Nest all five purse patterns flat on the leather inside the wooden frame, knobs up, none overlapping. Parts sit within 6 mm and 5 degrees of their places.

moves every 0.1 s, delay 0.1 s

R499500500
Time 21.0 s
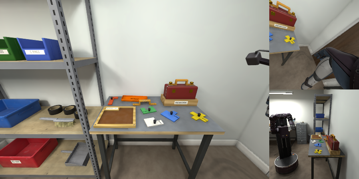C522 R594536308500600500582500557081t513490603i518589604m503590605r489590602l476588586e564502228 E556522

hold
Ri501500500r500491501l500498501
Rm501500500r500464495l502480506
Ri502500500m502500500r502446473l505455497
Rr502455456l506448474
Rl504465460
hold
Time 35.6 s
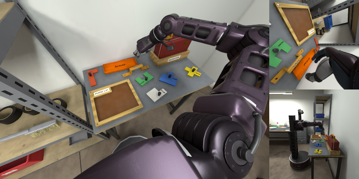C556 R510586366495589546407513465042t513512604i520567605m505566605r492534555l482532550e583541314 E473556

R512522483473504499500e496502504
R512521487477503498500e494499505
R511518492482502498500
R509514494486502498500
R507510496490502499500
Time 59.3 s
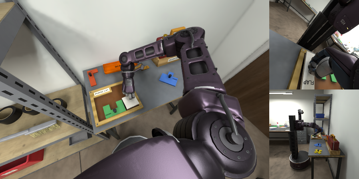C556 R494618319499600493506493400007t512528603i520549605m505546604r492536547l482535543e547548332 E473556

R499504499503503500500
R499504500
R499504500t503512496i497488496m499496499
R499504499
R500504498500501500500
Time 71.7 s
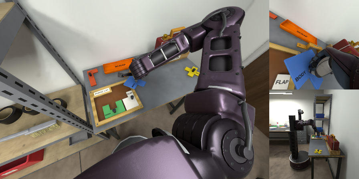C556 R499607340500600500510500600007t512529604i520549605m504549604r492536547l482535543e556531327 E473556

R457503484501533499500e405476497
R459507484502532499500e414487489
R465514485503527500500e427499487
R474520487504520500500e443507488
R486519492504510500500e463509491
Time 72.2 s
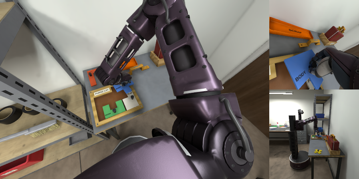C556 R480612333501600503561497579007t512529604i520549605m504549604r492536547l482535543e508522325 E473556

R494514496503504500500e478506494
R499507499e491502497
Rt500507498i499494498m501497499
R500500499
hold
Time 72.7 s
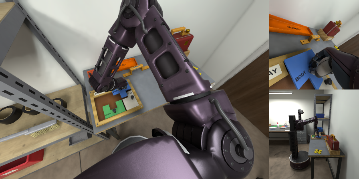C556 R477617332501600506566494575008t512529604i520549605m505549604r492536547l482535543e502524323 E473556

hold
hold
hold
R501499499
hold
hold
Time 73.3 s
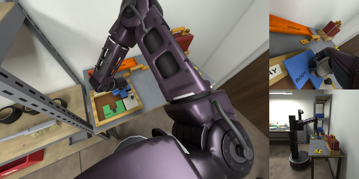C556 R478617332501600506566494575008t512528604i520549605m505549605r492536547l482535543e503523323 E473556

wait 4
R499501499500501499500
R499502499500503499500
R499503499500505500500
R500503499499506500500
R500504499
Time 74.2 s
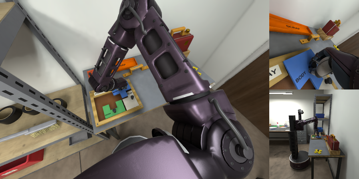C556 R478618332502600506569494572008t512528604i520549605m505549605r492536547l482535543e502525323 E473556

R500504499500502500500
R499504499
R499504499t502509497m499495498
R500504499t502510497i498493498
R500503499t502511496i498492497m500494497
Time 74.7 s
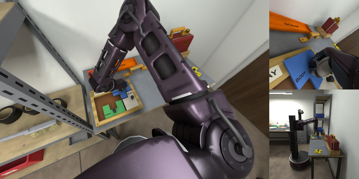C556 R478620332503600505571494570008t512529604i520549605m505549605r492536547l482535543e501527324 E473556

R500502499t502512496m500494497
R499502499
hold
hold
hold
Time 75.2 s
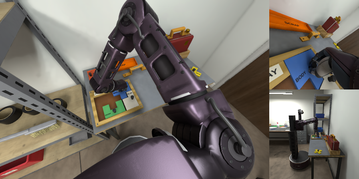C556 R478621332502600505571495570008t512529604i520549605m505549604r492536547l482535543e501528324 E473556

Rt501506499i499496499m500497499
R500498499t501500500i500499500m500499500
Rt500498500i500502500m500502500
R500497499t500496500i500504500m500504500
R500492499499500500500t500490500i501512500m500512500r500500501l500500501
R499485500498499501500t500483499i499517499m500517500r500497503l500500503
R494475502497496501500t500488500i499513500r500498505l500499503
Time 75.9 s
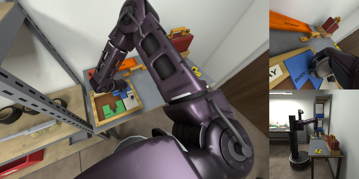C556 R478619332502600505571495570022t512522604i521557606m505556605r492536547l481535543e503526324 E473556

R487467506497490501500m500507500r500499503l501498505
R475471514497480501500i500501500r500500502l501498503e507480494
R465482520498472501500r500501503e501489495
R458491524499467500500l500500501e497500499
R456496524500466500500r500501503l500500502e501512506
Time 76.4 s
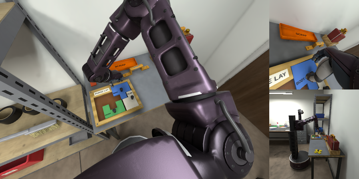C556 R467607339500600500547500588042t512512604i520566605m505567605r492534552l482533548e505519322 E473556

R456499524500465500500r500500502e505521511
R457500524500465501500e509530515
R457500525501466501500r500499501e508530513
R458500525501466501500e505531511
R457500525501465501500e498528507
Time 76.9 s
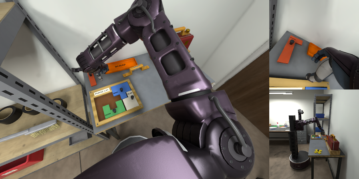C556 R447607350501600499495501600042t512512604i520566605m505566605r492534555l482533550e507528327 E473556

R457501525500465501500e495531505
R457504524500465501500e488530501
R459508523500467501500e481533497
R465514519501473501500
R473520514501479501500
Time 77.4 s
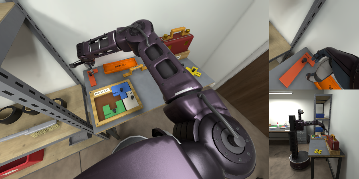C556 R424609363501600499436501577042t512512604i520566605m505566605r492534555l482533550e500547327 E473556

R485520507501488501500
R494517502
R499509499
hold
hold
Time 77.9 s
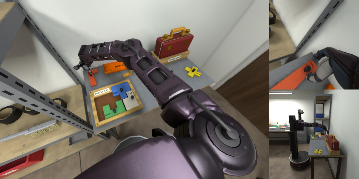C556 R419616366500600500426500567042t512512604i520566605m505566605r492534555l482533550e496554325 E473556

R500500499
hold
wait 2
R500504499t501512500i500488500m500489500
R500509499
R500514499t500512500i500488500m500488500
